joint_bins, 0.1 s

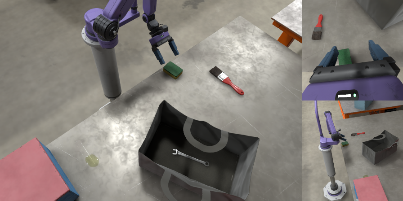R joints 12 -112 52 131 -81 52 -6, 261 219 157, 79 -3 -61, 6 -99 14, 94. Camera 774 -363 1045, -37 34 -86, 65 76 2

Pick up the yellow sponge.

117 128 142 122 122 127 147 255
